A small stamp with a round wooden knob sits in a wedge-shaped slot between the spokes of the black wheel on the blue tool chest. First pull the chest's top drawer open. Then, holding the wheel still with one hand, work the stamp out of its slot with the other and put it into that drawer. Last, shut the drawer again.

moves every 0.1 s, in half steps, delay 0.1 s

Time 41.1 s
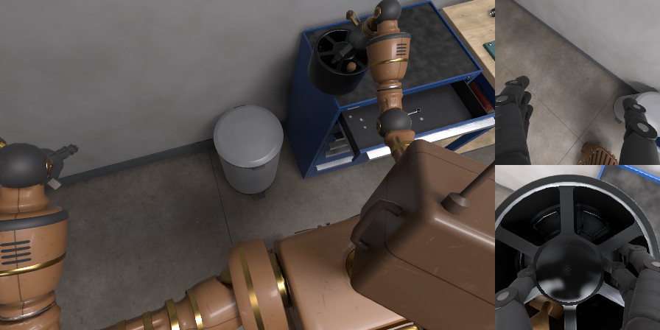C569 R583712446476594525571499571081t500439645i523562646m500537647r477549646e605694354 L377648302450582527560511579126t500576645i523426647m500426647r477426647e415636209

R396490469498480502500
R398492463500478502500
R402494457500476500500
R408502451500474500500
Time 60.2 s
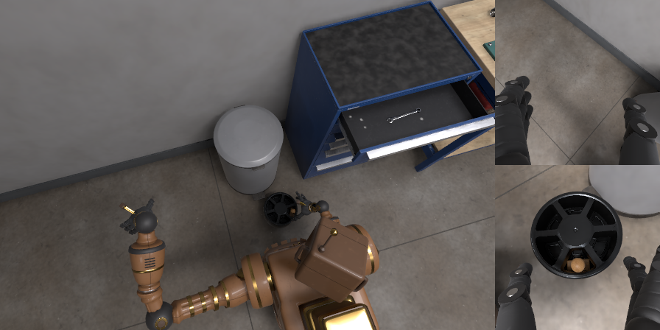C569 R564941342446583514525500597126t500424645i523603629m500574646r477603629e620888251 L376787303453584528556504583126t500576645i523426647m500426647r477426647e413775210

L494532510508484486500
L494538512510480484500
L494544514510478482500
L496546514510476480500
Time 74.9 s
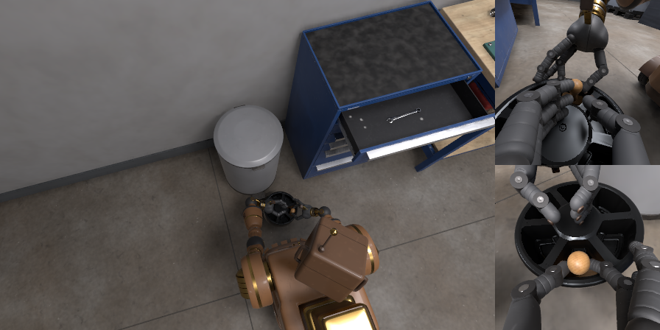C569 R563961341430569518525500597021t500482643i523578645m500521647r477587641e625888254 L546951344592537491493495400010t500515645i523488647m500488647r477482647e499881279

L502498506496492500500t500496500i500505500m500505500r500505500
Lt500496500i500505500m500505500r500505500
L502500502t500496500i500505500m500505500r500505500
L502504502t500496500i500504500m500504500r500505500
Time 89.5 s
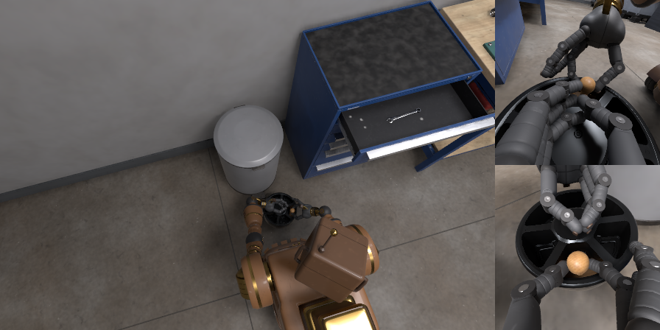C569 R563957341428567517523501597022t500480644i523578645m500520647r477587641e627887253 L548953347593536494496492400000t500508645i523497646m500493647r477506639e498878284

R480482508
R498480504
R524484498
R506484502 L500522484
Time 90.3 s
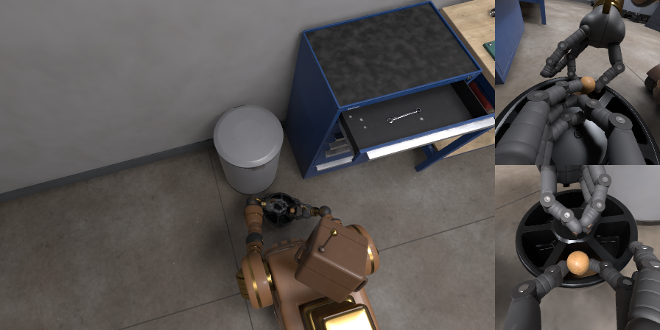C569 R563957341428567517523501597022t500480644i523578645m500520647r477587641e627887253 L548953347593537494496492400000t500508645i523497646m500493647r477506639e498878284

R480482508
R500482504
R524484498
R506486502
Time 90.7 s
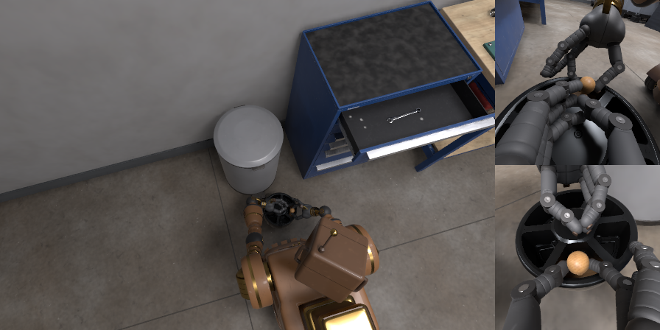C569 R563957341428567517523501597022t500480644i523578645m500520647r477587641e627887253 L548953347593537494496492400000t500508645i523497646m500493647r477506639e498878284

R480482508
R500482504
R524484498
R506486502
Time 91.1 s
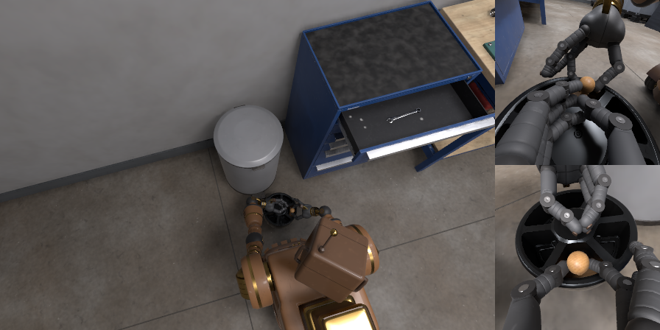C569 R563957341428567517523501597022t500480644i523578645m500520647r477587641e627887254 L548953347593537494496492400000t500508645i523497646m500493647r477506639e498878284

R480482508
R500482504
R524484498
R506486500
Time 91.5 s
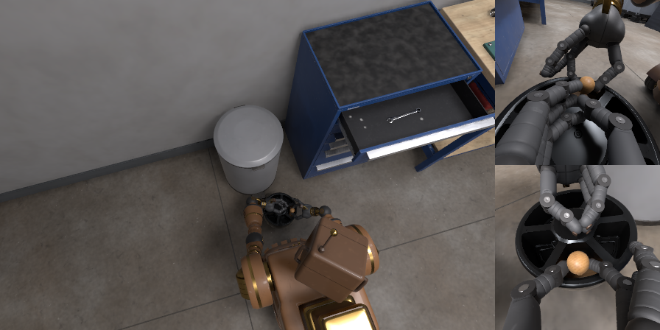C569 R563957341428567517523501597022t500480644i523578645m500520647r477587641e627887254 L548953347593537494496492400000t500508645i523497646m500493647r477506639e498878284

R480482506
R500482504
R524484498
R506486502
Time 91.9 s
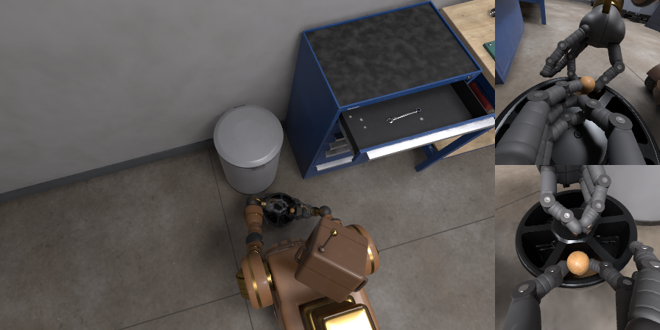C569 R563957341428567517523501597022t500480644i523578645m500520647r477587641e627887254 L548953347593537494496492400000t500508645i523497646m500493647r477506639e498878284

R480482508
R500482504
R524486496
R506486500
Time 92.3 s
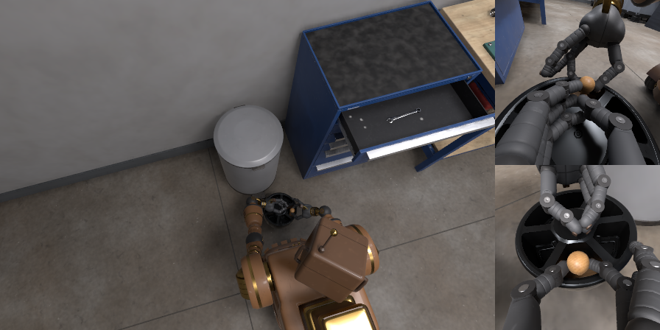C569 R563957341428567517523501597022t500481644i523578645m500520647r477587641e627887254 L548953347593537494496492400000t500508645i523497646m500493647r477506639e498878284

R480482508
R500480504
R526484498
R506486502
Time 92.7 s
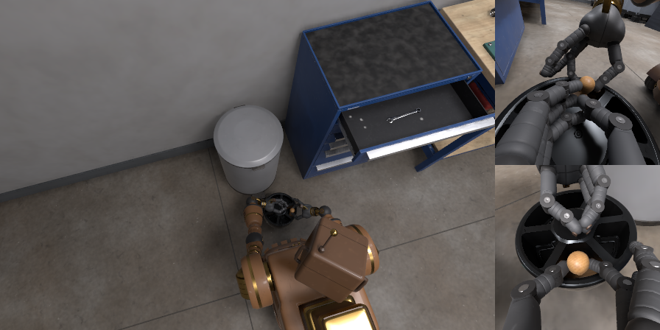C569 R563957341428567517523501597022t500480644i523578645m500520647r477587641e627887254 L548953347593537494496492400000t500508645i523497646m500493647r477506639e498878284

R480482506
R500482502
R526486498
R506486502
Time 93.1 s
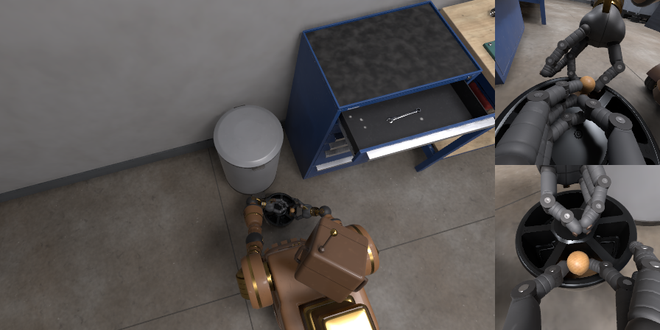C569 R563957341428567517523501597022t500480644i523578645m500520647r477587641e627887254 L548953347593537494496492400000t500508645i523497646m500493647r477506639e498878284

R480482508
R498482502
R526486496
R506486502
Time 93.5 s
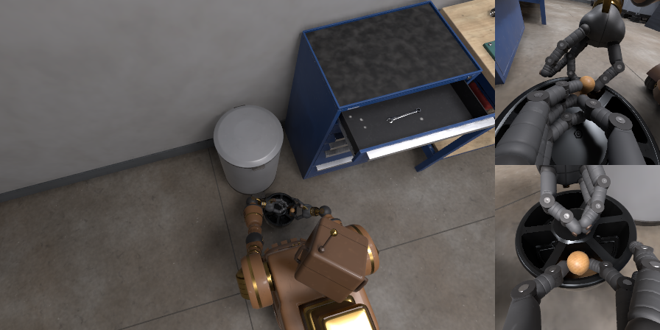C569 R563957341428567517523501597022t500481644i523578645m500520647r477587641e627887253 L547953347593537494496492400000t500508645i523497646m500493647r477506639e498878284

R480482508
R500482502
R526486496
R506486502
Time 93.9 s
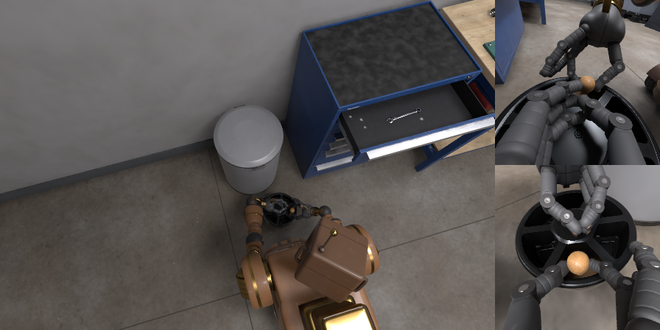C569 R563957341428567517523501597022t500481644i523578645m500520647r477587641e627887253 L548953347593537494496492400000t500508645i523497646m500493647r477506639e498878284

R480482508
R500482502
R526486496
R506486502
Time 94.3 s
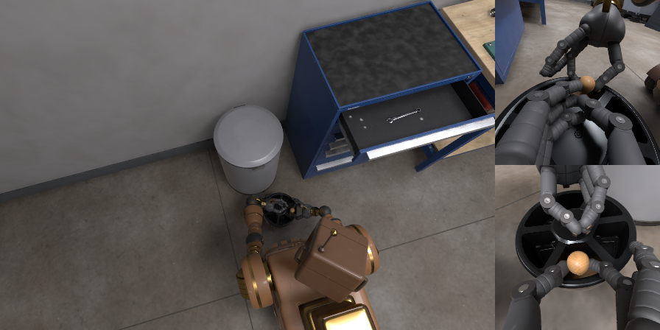C569 R563957341428567517523501597022t500481644i523578645m500520647r477587641e627887253 L548953347593537494496492400000t500508645i523497646m500493647r477506639e498878284

R480484508
R500482502
R526486496
R506486502
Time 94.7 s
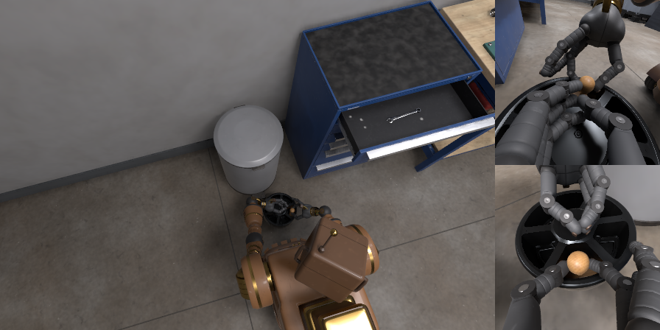C569 R563957341428567517523501597022t500481644i523578645m500520647r477587641e627887254 L548953347593537494496492400000t500508645i523497646m500493647r477506639e498878284

R480484508
R500482502
R526486496
R506486500
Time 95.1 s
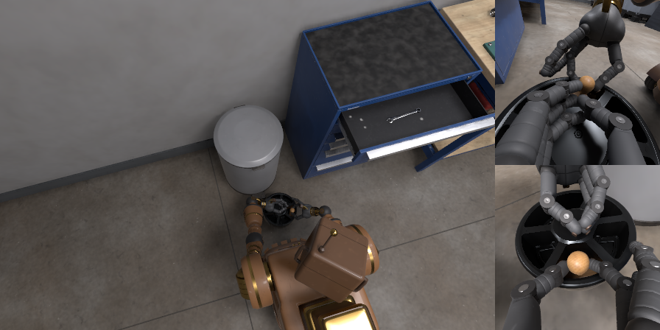C569 R563957341428567517523501597022t500481644i523578645m500520647r477587641e627887254 L548953347593537494496492400000t500508645i523497646m500493647r477506639e498878284

R480484506
R500482504
R528486496
R520486498
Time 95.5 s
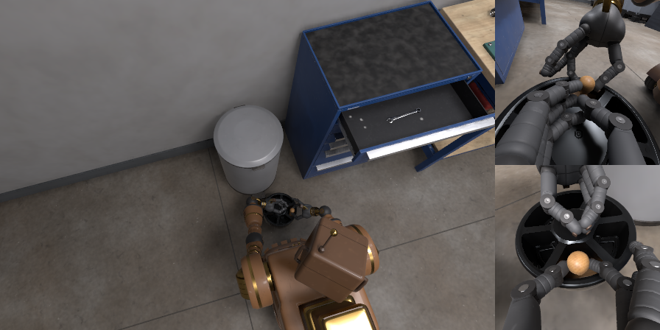C569 R563957341428567517523501597022t500481644i523578645m500520647r477587641e627887254 L548953347593537494496492400000t500508645i523497646m500493647r477506639e498878284

R500484502
R494484504
hold
hold
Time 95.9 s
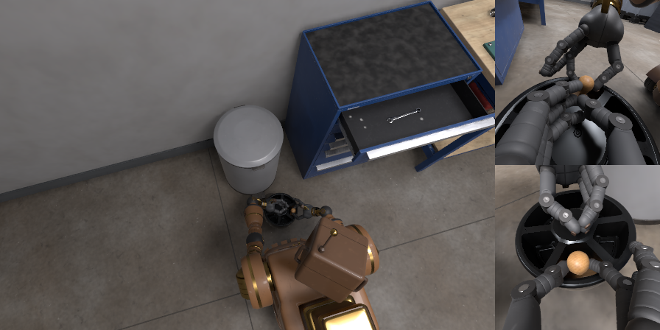C569 R564957341428567517523500597022t500481644i523578645m500520647r477587641e627887254 L548953347593536494496492400000t500508645i523497646m500493647r477506639e498878284

R512484498
R518482498
R494482504 L494522488
R474480508 L492522488
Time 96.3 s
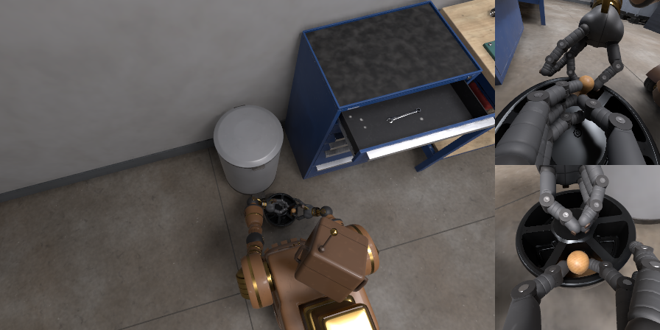C569 R564957341428567517523501597022t500481644i523578645m500520647r477587641e627887254 L548953346593536494496492400000t500508645i523497646m500493647r477506640e498878284

R498480502
R526484498
R506486502
R478482508
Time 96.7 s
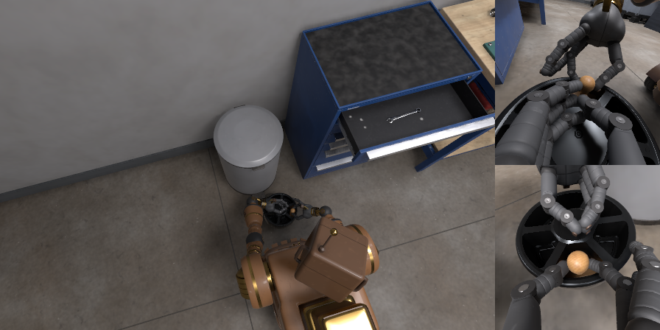C569 R564957341428567517523501597022t500480644i523578645m500520647r477587641e627887254 L548953347593536494496492400000t500508645i523497646m500493647r477506639e498878284

R498480504
R526484498
R506486502
R480482508
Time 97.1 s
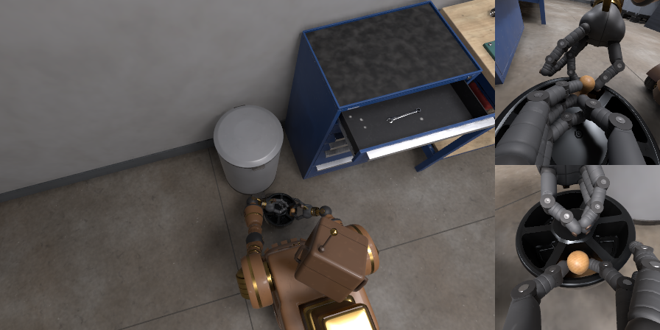C569 R564957341428567517523501597022t500480644i523578645m500520647r477587641e626887254 L548953347593536494496492400000t500508645i523497646m500493647r477506639e498878284

R498480502
R526484496
R506486502
R480482508
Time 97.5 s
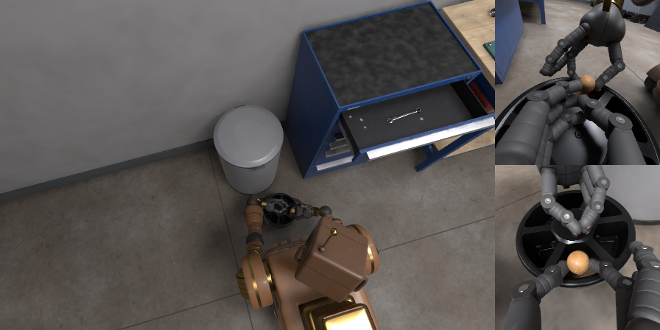C569 R564957341428567517523501597022t500480644i523578645m500520647r477587641e626887254 L548953346593536494496492400000t500508645i523497646m500493647r477506639e498878284

R498480504
R526484498
R506486502
R480482508
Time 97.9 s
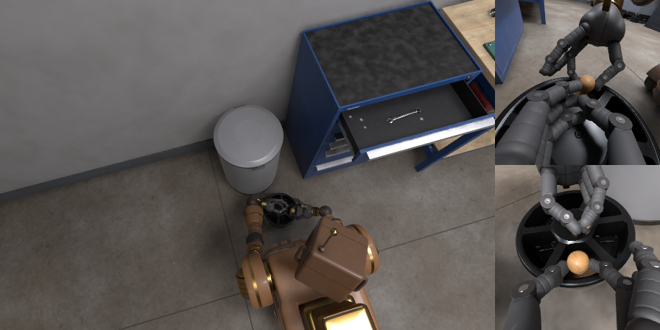C569 R564957341428567517523501597022t500480644i523578645m500520647r477587641e626887254 L548953347593536494496492400000t500508645i523497646m500493647r477506639e498878284

R498482502
R526486496
R506486502
R480482508
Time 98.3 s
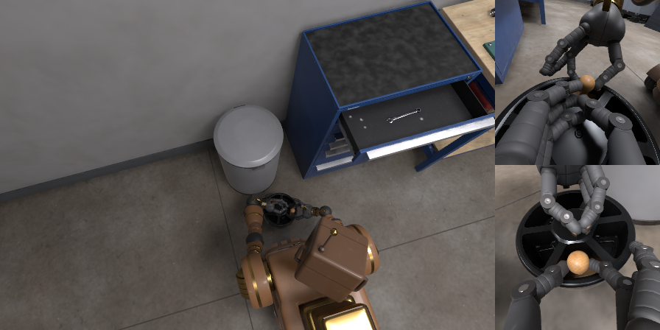C569 R564957341428567517523501597022t500481644i523578645m500520647r477587641e626887254 L548954346593536494496492400000t500508645i523497646m500493647r477506639e498878284

R498480502
R526484496
R506486502
R480482508
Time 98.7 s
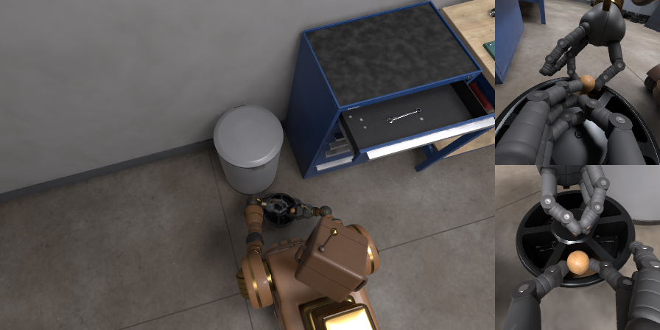C569 R564957341428567517523501597022t500481644i523578645m500520647r477587641e626887254 L548953346593536494496492400000t500508645i523497646m500493647r477506639e498878284

R498482504
R508486498500500500500 L502500500500500500500
Lt500499499i500499500m500502499r500487508
Lt500501499i500497500m500499499r500487507
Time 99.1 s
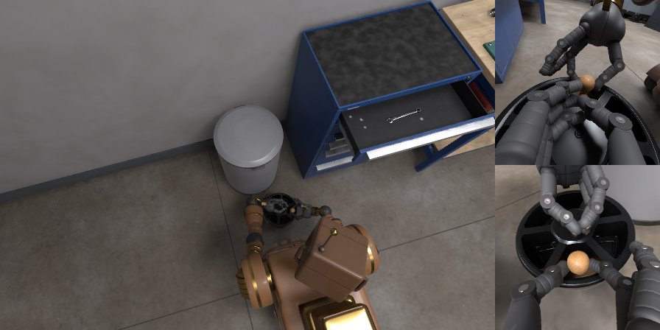C569 R562955342428567517523500597022t500481644i523578645m500521647r477587641e626888254 L547952348593537494496492400000t500508645i523497646m500493647r477507639e498878284

Lt500503500i500495501m500498500r500486508
Lm500498500r500485508
L500508496r500481509
R508504496 L500516490r500478510
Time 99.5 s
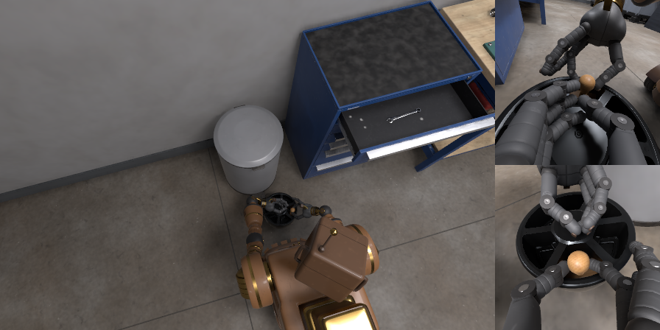C569 R563955341428568517523500597022t500481644i523578645m500521647r477587641e626887253 L547952347593537494496492400001t500510645i523493647m500492647r477507639e498878284

R514514496 L500524482504498500500i500499500r500475511
R512510496 L500522486t500499500m500501499r500473511
R498516498t500522490m500463479r500501499 L496518492r500473510
Rt500509497m500484495r500501500 L496514496502500504500r500473510
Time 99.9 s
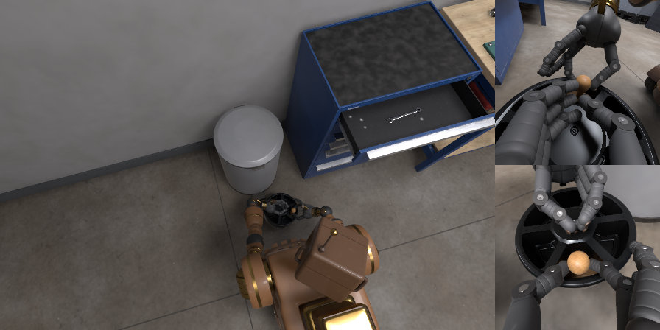C569 R565959341428568517523500597022t500481643i523578645m500521647r477587641e627887254 L548954345593536495497493400001t500510645i523492647m500492647r477500642e498878283

R498504496t500499500m500501500 L498512496r500472510
Rt500497500m500501500r500501499 Lr500471510
Rt500496500m500502500 Lr500469510
Rm500501500r500499501 Lr500468510
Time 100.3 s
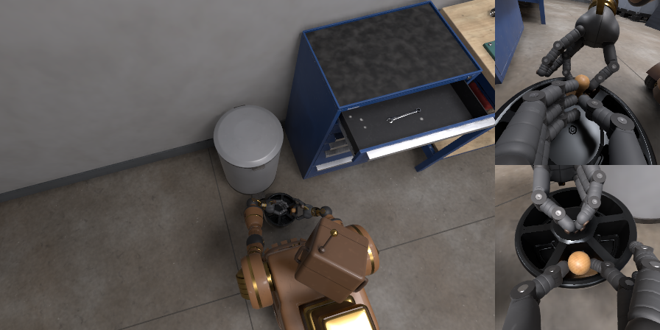C569 R564958341428567517523500597027t500479644i523578645m500524648r477587641e626888254 L547954345593537494496494400000t500510645i523492647m500492646r477498643e498879282

Rt500498500m500501500r500498502 Lr500467509
Rt500499500r500498501 Lr500466509
Rt500501500r500501500 Lr500464509
Rt500501500r500502499 Lr500463509
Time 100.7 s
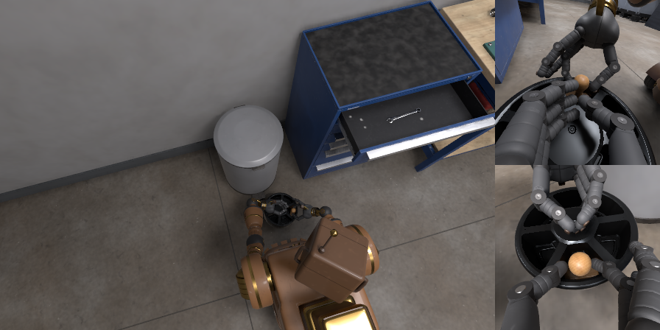C569 R564959341428567517523500597031t500477644i523578645m500526648r477586642e626888254 L547954345593537494496493400000t500510645i523492647m500492646r477497644e498879282

Rr500500501 Lr500462509
Rm500499499r500500501 Lr500461509
Rr500501500 Lr500461509
Lr500461509
R502502498 Lr500461508
Lr500461508
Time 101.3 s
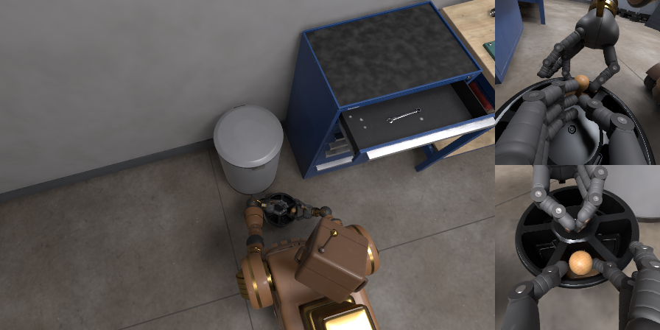C569 R564959341428567517523500597030t500478644i523578645m500526647r477587641e626888254 L547954345593537494496493400000t500510645i523492647m500492646r477495645e498879282

Rr500499501 Lr500460508
hold
Rm500498500r500499500
R498502502500498498500t500499501i500524484m500495499r500516488 Lr500460507
R498506506498494492500t500504500i500521487m500488497r500514489
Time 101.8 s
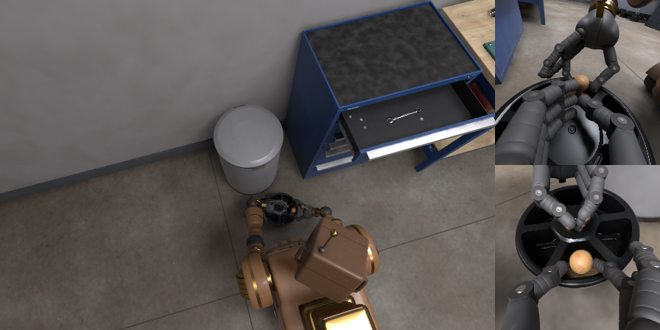C569 R564959341428568517523500597030t500478644i523578645m500526647r477586642e626888254 L547954345593537494496494400000t500510645i523492647m500492646r477494646e498879282

R496508508498492488500t500509498i500512493m500481494r500505496
R496508510498492488500t500498501i500507495m500499500r500506495
R498506506498494490500i500505496m500503501r500505496 Lr500461506
Rt500494502i500506495m500505502
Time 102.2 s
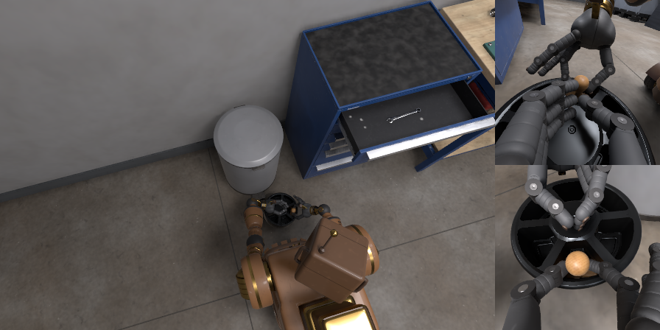C569 R564961342433573512518500598022t500479644i523598633m500519646r477599632e623889258 L547954345593537494496494400000t500510645i523492647m500492646r477492646e498879281

Rt500497501m500503501
Rm500501500 Lr500462506
hold
Lr500463506
Lr500464506
R498500502
hold
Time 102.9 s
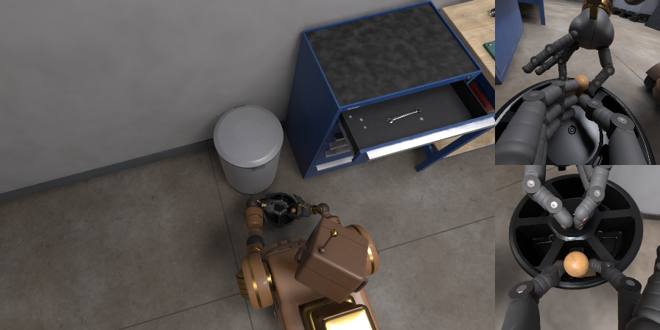C569 R563961343434574512517500598029t500476645i523602629m500523647r477602630e623889258 L547954345593537494496494400000t500510645i523492647m500492646r477491647e498879281

Lr500465506
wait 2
R502502498 Lr500466506
R502502496t500505500m500496500
Rt500506500m500495500
Lr500467507
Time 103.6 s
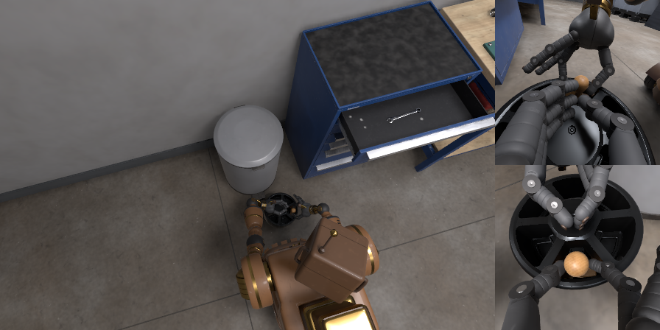C569 R564961342434574512517500599026t500477645i523602629m500521647r477602630e623889257 L547954345593537494496494400000t500510645i523492647m500492646r477491647e498879281

Rt500506500m500495500
Rt500501500m500495500
Rt500511496i500498502m500484494r500498502 Lr500468507
Rt500520490i500495504m500470484r500495504
Rt500528485i500494505m500461475r500494505
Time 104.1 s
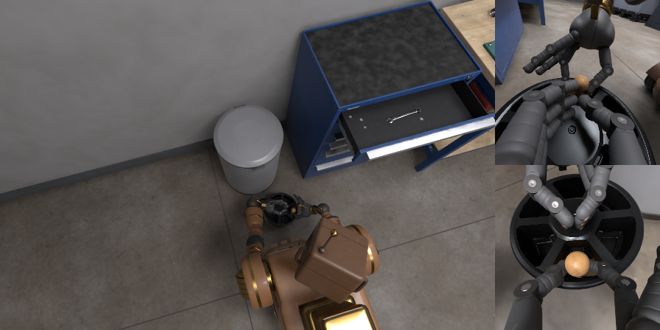C569 R564961342434574512517500598017t500482645i523602630m500517647r477602630e623889257 L547954345593537494496494400000t500510645i523492647m500492646r477491647e498879281

Ri500494505m500461475r500494505
Rt500529484i500494505m500458473r500494505
R502498500t500530484i500493505m500457472r500494505 Lr500468506
Ri500493505r500493505
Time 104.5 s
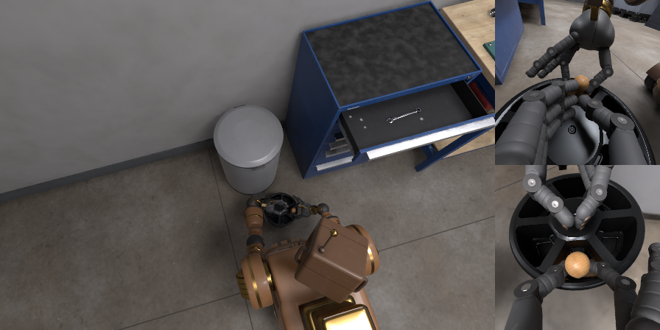C569 R563961342434574512517500599015t500484644i523594636m500516646r477595636e623889257 L547954345593537494496494400000t500510645i523492647m500492646r477491647e498879281

Ri500493504r500496503 Lr500469506
Rt500529484i500493504
R502494500500500506500i500493504r500498501
R502490500500500512500i500493504r500499501
